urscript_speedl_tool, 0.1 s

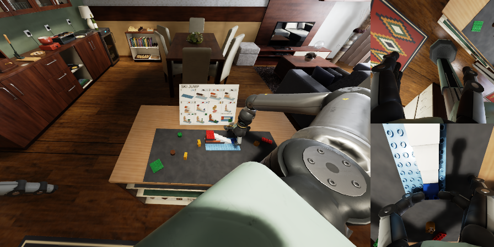R 328 687 473, 0 100 0, 0 0 100, 24, tips 0 -24 130, 23 78 145, 0 19 131, -23 89 140. L -372 305 37, 1 100 0, 84 0 54, 126, tips 0 76 145, 23 -74 147, 0 -74 147, -23 -74 147. Base. Head -33 48. Camera 723, 0 74 67, 100 0 0

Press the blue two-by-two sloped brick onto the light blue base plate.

speedl(in_tool([0.001, -0.002, 0.034, 0.00, 0.00, 0.00]), a=5) # right
rq_move(236) # right
set_thumb([0.000, 0.000, 0.000]) # right
set_index([0.000, 0.000, 0.000]) # right
set_middle([0.000, 0.000, 0.000]) # right
set_ring([0.000, 0.000, 0.000]) # right
speedl(in_tool([-0.004, -0.005, 0.000, 0.00, 0.00, 0.00]), a=5) # left
rq_move(0) # left
set_thumb([0.000, 0.000, 0.000]) # left
set_index([0.000, 0.000, 0.000]) # left
set_middle([0.000, 0.000, 0.000]) # left
set_ring([0.000, 0.000, 0.000]) # left
set_base([0.000, 0.000, 0.00])
set_head([0.00, 0.00])
